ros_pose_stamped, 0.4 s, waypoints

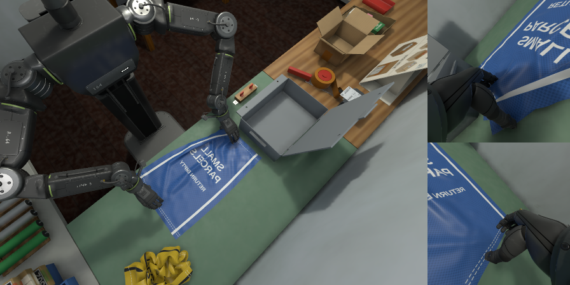R 516 -169 78, 0 0 -100, 99 10 0, 54, tips 12 6 105, 18 73 105, 4 72 105, -10 73 103, -23 75 92. L 493 265 11, 2 0 -100, -100 4 -2, 81, tips 12 9 103, 17 -89 104, 3 -89 105, -11 -90 102, -23 -86 87. Base. Camera 747 -40 951, -27 23 -94, 66 75 -1
right_pose: {position: {x: 0.5161, y: -0.1688, z: 0.0777}, orientation: {x: 0.670, y: 0.742, z: 0.001, w: 0.000}}
right_gripper: {position: 0.0537}
right_thumb: {thumb_x: 0.0123, thumb_y: 0.0061, thumb_z: 0.1046}
right_index: {index_x: 0.0176, index_y: 0.0725, index_z: 0.1053}
right_middle: {middle_x: 0.0036, middle_y: 0.0723, middle_z: 0.1050}
right_ring: {ring_x: -0.0101, ring_y: 0.0729, ring_z: 0.1026}
right_little: {little_x: -0.0234, little_y: 0.0745, little_z: 0.0919}
left_pose: {position: {x: 0.4935, y: 0.2654, z: 0.0114}, orientation: {x: -0.692, y: 0.722, z: -0.007, w: 0.008}}
left_gripper: {position: 0.0806}
left_thumb: {thumb_x: 0.0121, thumb_y: 0.0088, thumb_z: 0.1031}
left_index: {index_x: 0.0173, index_y: -0.0895, index_z: 0.1041}
left_middle: {middle_x: 0.0032, middle_y: -0.0889, middle_z: 0.1052}
left_ring: {ring_x: -0.0106, ring_y: -0.0901, ring_z: 0.1020}
left_little: {little_x: -0.0230, little_y: -0.0861, little_z: 0.0867}
base: {forward: 0.0000, left: 0.0000, turn_left: 0.000}

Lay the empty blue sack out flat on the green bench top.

right_pose: {position: {x: 0.5163, y: -0.1688, z: 0.0778}, orientation: {x: 0.670, y: 0.742, z: 0.000, w: 0.000}}
right_gripper: {position: 0.0542}
right_thumb: {thumb_x: 0.0122, thumb_y: 0.0064, thumb_z: 0.1047}
right_index: {index_x: 0.0176, index_y: 0.0724, index_z: 0.1053}
right_middle: {middle_x: 0.0036, middle_y: 0.0720, middle_z: 0.1050}
right_ring: {ring_x: -0.0101, ring_y: 0.0724, ring_z: 0.1026}
right_little: {little_x: -0.0235, little_y: 0.0747, little_z: 0.0919}
left_pose: {position: {x: 0.4730, y: 0.2672, z: 0.0138}, orientation: {x: -0.691, y: 0.721, z: -0.042, w: 0.041}}
left_thumb: {thumb_x: 0.0129, thumb_y: 0.0104, thumb_z: 0.1028}
left_index: {index_x: 0.0173, index_y: -0.0894, index_z: 0.1041}
left_middle: {middle_x: 0.0032, middle_y: -0.0887, middle_z: 0.1055}
left_ring: {ring_x: -0.0105, ring_y: -0.0905, ring_z: 0.1018}
left_little: {little_x: -0.0232, little_y: -0.0877, little_z: 0.0855}
base: {forward: 0.0000, left: 0.0001, turn_left: 0.000}
